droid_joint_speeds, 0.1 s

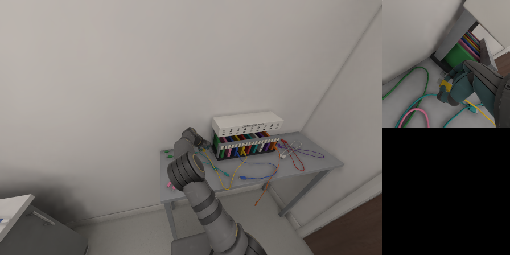R joints -37 50 -48 82 -3 51 94, 580 -60 898, 14 1 -99, 8 -100 0, 6, tips 14 25 91, 15 49 93, 6 38 53. Torso joints 516. Base. Camera 26 141 1504, 79 -17 -59, -21 -98 0

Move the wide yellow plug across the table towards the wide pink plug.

[-0.24, -0.21, -0.21, -0.09, -0.03, 0.63, 0.29, 1.00, 0.000, 0.000, 0.000, 0.000, 0.000, 0.000, 0.000, 0.000, 0.000, 0.000, 0.000, 0.000, 0.00]
